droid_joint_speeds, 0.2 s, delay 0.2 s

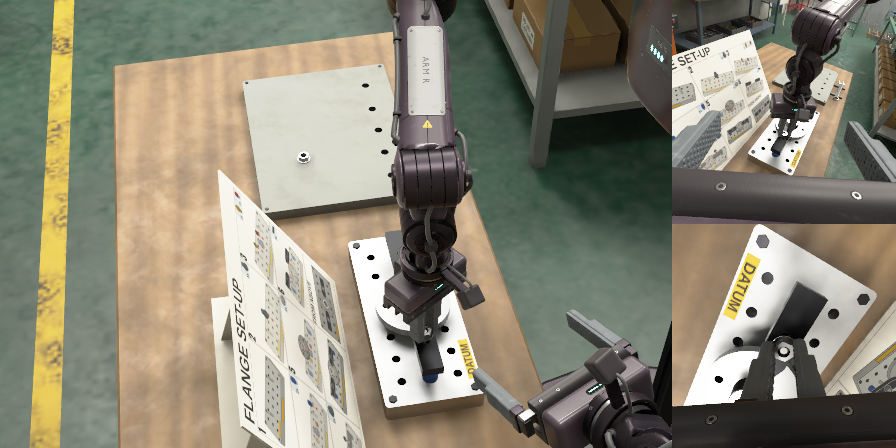R joints 85 7 -108 77 -70 -1 -129, 479 4 70, 0 0 -100, 94 34 -1, 16. L joints 44 75 -37 90 -65 58 -139, 492 272 340, 11 -95 -28, -98 -15 13, 110. Torso joints 843. Base. Camera 901 826 1208, -24 -66 -71, -93 38 -4

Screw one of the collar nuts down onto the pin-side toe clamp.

[0.04, -0.01, -0.03, 0.02, 0.01, 0.03, 2.19, 1.00, 0.03, -0.01, 0.00, -0.01, -0.02, 0.00, 0.00, 0.00, -0.008, 0.000, 0.000, 0.00]
